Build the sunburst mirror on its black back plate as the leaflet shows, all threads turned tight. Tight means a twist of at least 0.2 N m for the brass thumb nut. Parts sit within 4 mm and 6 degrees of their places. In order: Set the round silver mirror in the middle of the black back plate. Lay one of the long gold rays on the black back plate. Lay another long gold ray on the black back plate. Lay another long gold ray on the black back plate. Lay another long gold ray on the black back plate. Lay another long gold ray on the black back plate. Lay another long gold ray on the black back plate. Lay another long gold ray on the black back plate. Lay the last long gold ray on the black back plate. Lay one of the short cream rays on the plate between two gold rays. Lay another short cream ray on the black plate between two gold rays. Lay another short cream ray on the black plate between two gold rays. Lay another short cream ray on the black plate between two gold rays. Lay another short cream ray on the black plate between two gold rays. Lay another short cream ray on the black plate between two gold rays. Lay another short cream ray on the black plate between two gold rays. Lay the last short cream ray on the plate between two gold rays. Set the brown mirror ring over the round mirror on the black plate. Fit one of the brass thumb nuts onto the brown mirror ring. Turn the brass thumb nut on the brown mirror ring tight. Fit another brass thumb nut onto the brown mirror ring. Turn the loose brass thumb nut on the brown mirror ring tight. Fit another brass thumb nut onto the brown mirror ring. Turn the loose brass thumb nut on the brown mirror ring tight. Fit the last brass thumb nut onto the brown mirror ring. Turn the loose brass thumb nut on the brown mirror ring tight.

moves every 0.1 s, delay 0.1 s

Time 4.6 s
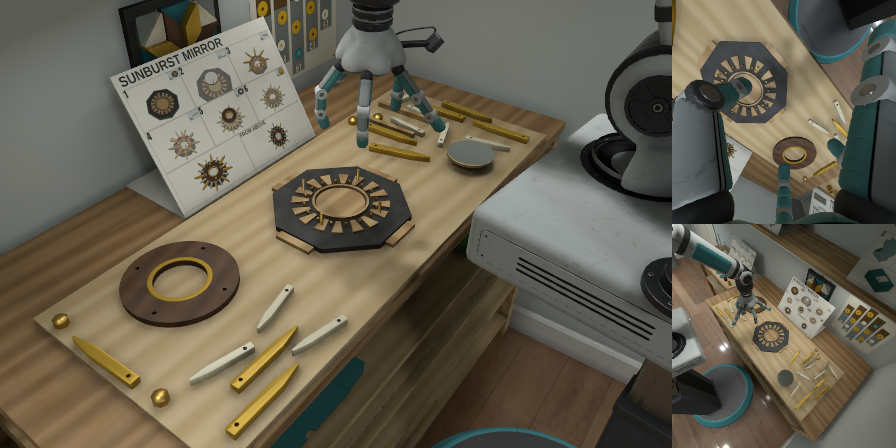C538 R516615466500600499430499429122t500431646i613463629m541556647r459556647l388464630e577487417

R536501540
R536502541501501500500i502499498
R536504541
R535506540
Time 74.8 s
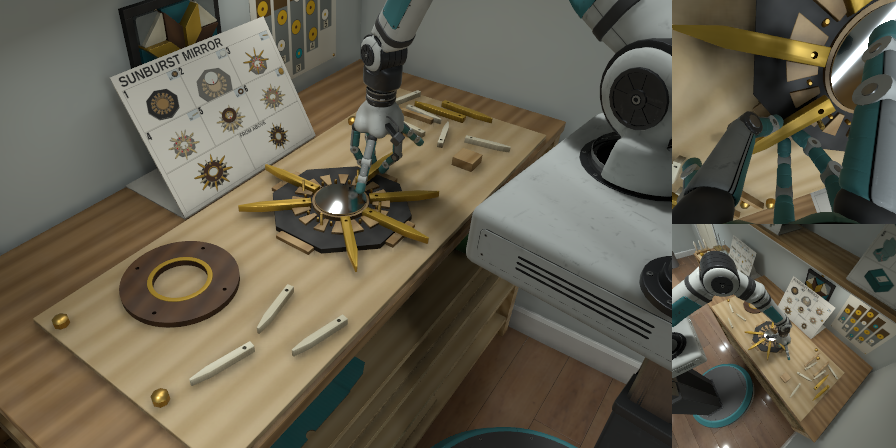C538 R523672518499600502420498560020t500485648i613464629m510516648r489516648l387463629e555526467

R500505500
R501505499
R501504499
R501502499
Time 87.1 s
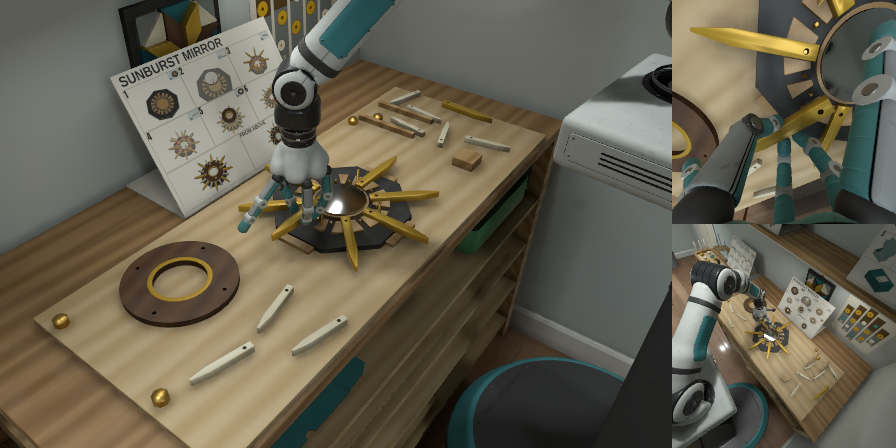C538 R486665468500600500580500440020t500485649i613464629m511516649r489516649l387463629e558531463

hold
hold
R501498501
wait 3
R500506501501499501500
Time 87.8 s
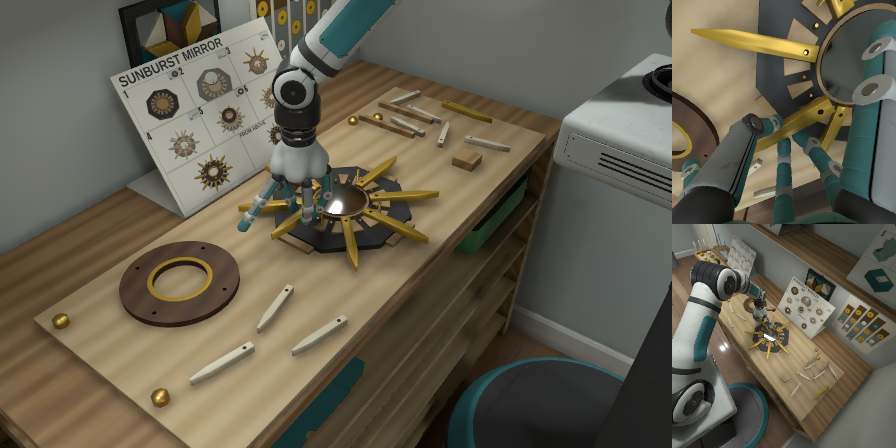C538 R486665468500600500580500440020t500485649i613464629m511516649r489516649l387463629e558531463

R500513501501499502500
R501515501500499502500
R501513501
R501510500500500501500
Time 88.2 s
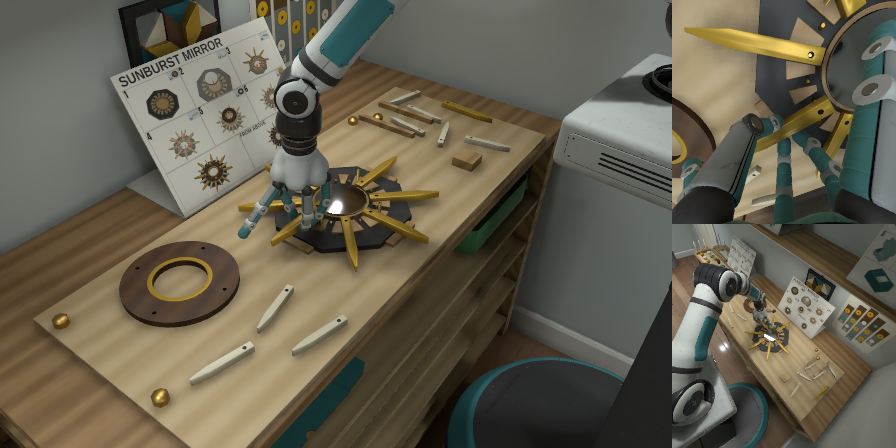C538 R485670468498600500581502441020t500485649i613464629m511516649r489516649l387463629e557533463

R501507500
R501504500
R502503500
R502503500
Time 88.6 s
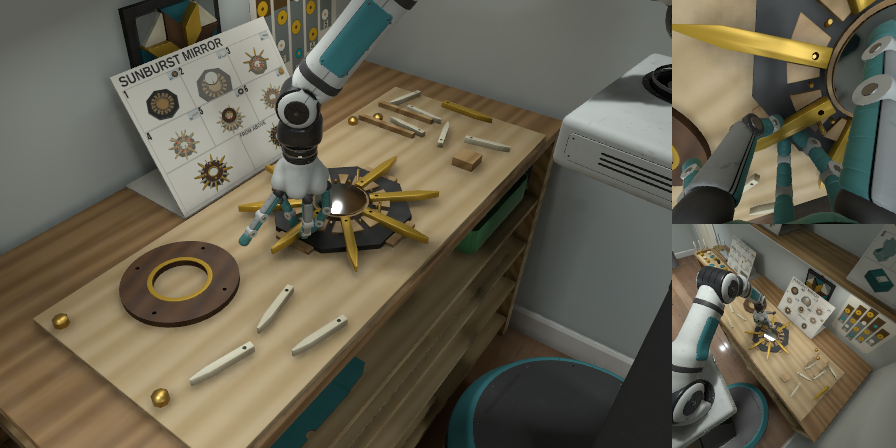C538 R485674469498600500581502441020t500485649i613464629m511516649r489515649l387463629e556536463

R502503500
R501501500
hold
hold
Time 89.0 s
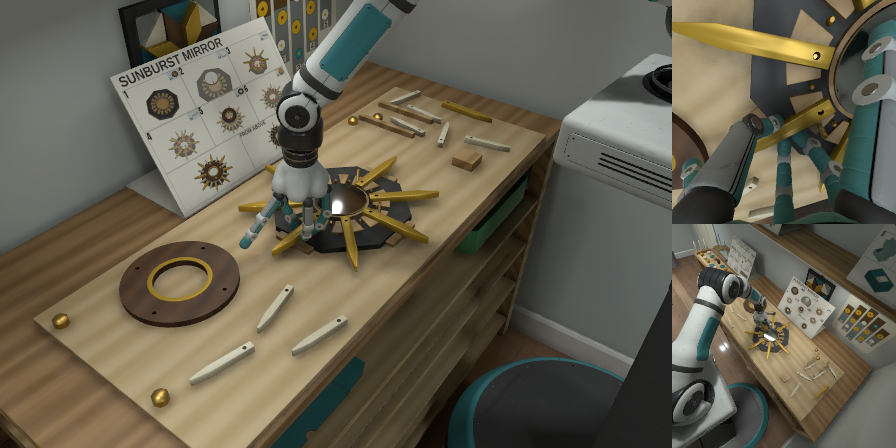C538 R485675469498600500581502441020t500485649i613464629m510516649r489515649l387463629e555537463

Rt500505498m500498499r500498499
Rt500502500m500499500r500499500
Rt500499500m500501500r500501500
hold
Rt500499500m501501500r499501500
R501497500500501500500t500499500
R502487501500503500500t500496500m503503500r498502500
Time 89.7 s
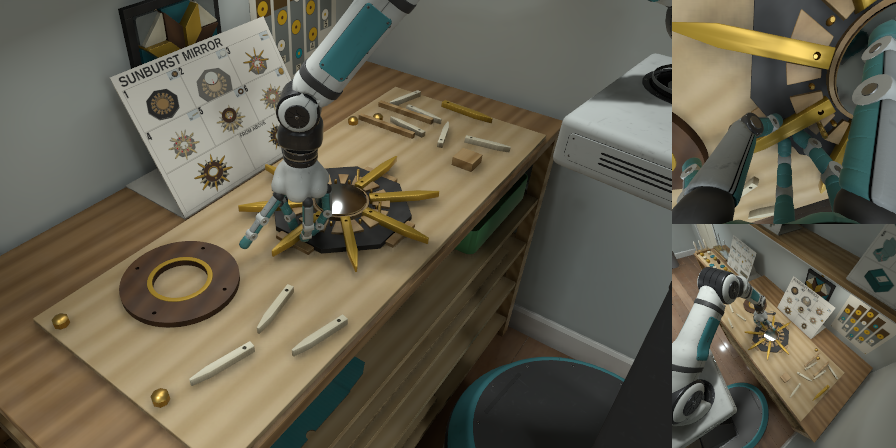C538 R485675469498600500580502441022t500483649i613464629m511517649r489517649l387463629e555537463

R504476503500508500500t500493499m504504499r497503499
R512475513500517500500t500494498m503503498r498502498
R520482525500526500500t500498498m501500499r499500498
R525489532500532500500m499498500r500499499
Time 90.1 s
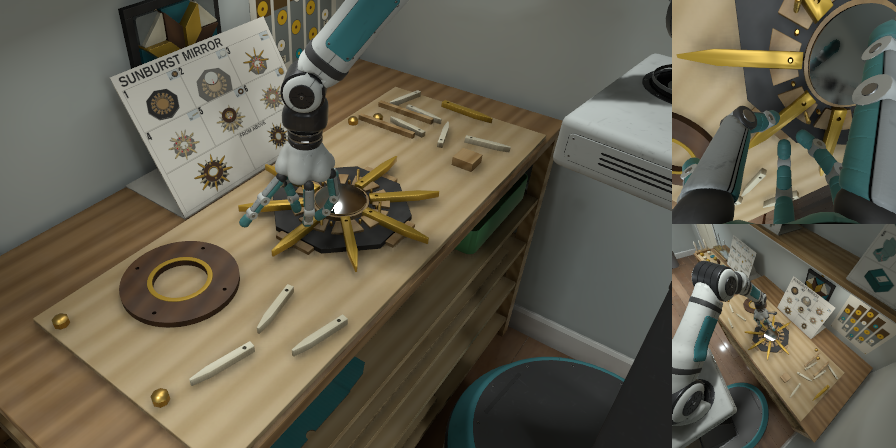C538 R489667473498600501567502426031t500477648i613464629m514520647r487519648l387463629e559531464

R527494533500534500500m499498499r501499499
R527497533500535500500m499498499
R527499534500535499500t500501500
R527499534500535499500
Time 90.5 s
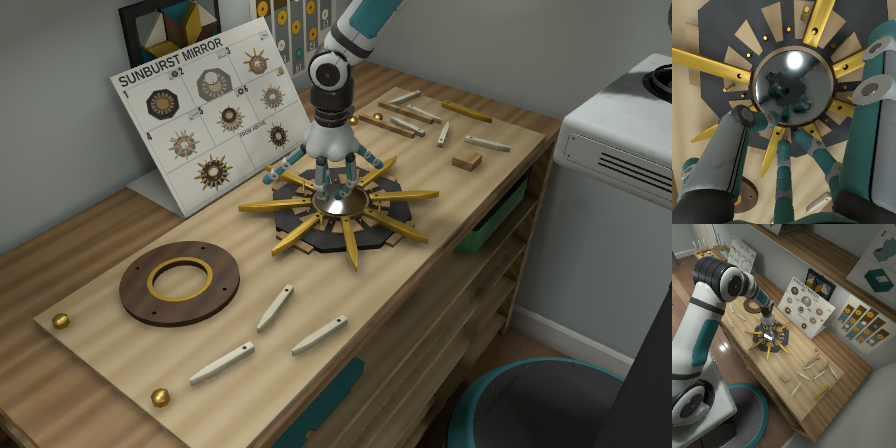C538 R500665487498600501521502402029t500478647i613464629m513518646r487518647l387463629e564524471

R527499533500535500500
R528499533500535500500
R527499534500535500500
R527499534500535500500
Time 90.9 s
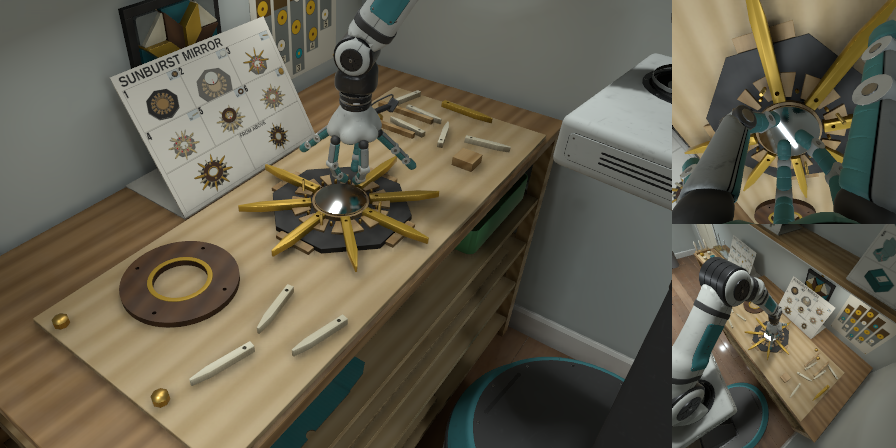C538 R511665502499600501467501405028t500479647i613464629m513518646r487518647l387463629e568520480

R527499533500535500500
R527499533500535500500
R527499534500535499500
R528499534500535499500
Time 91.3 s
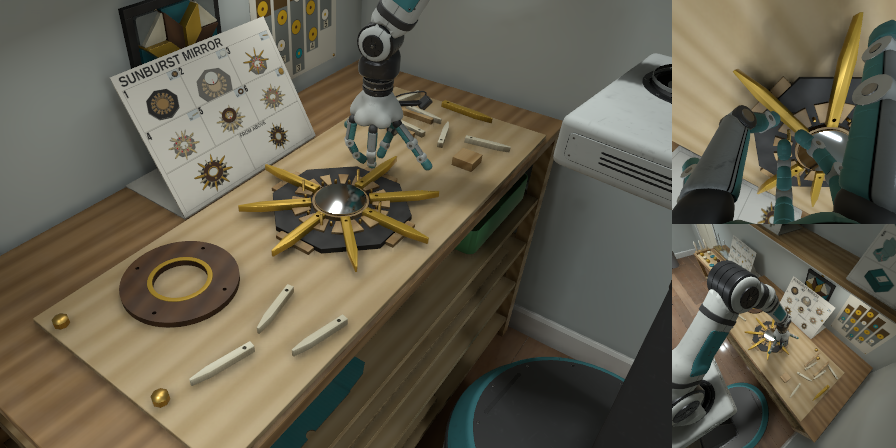C538 R523665517500600501423501436028t500479647i613464629m513518646r487518647l387463629e574518488

R528499533500535500500
R527499533500535500500
R527499534500534500500
R527499534500534500500
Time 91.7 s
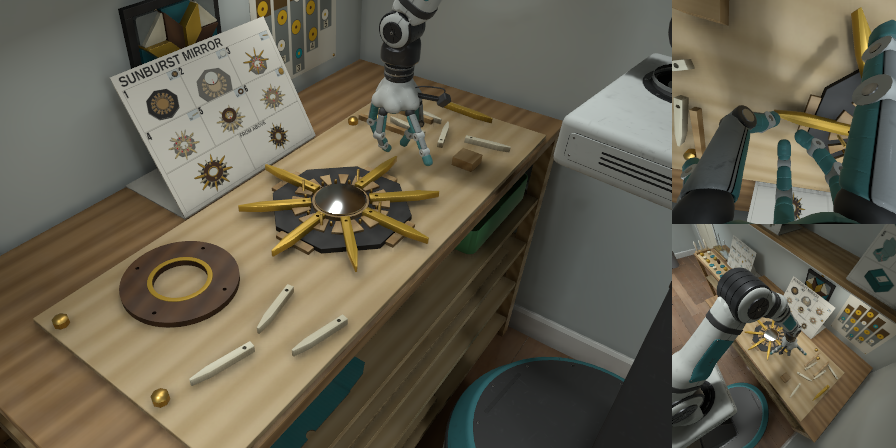C538 R534665532501600500401501485028t500479647i613464629m513518646r487518647l387463629e580518497

R527499533500535500500
R527499533500535500500
R527500534500535500500
R527500534500535500500
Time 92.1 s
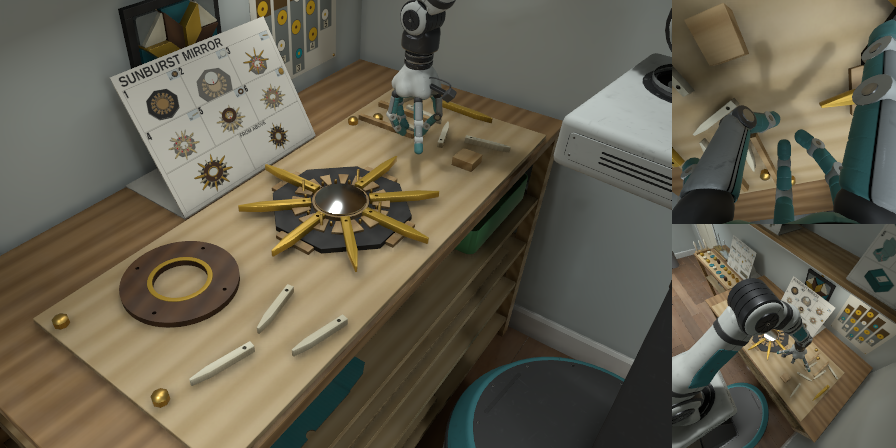C538 R546665547500600500407500537028t500479647i613464629m513518646r487518647l387463629e586518505

R527499533501535500500
R527498533501535500500
R527499533500535500500
R527500533500535500500
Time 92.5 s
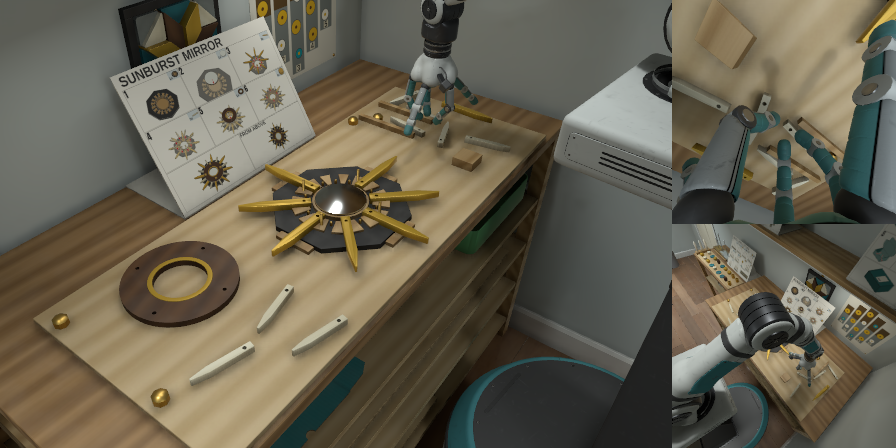C538 R558665562500600500440500580028t500479647i613464629m513518646r487518647l387463629e593520513

R527500534500535500500
R527499534500535500500
R527499533501535500500
R527500532501535499500
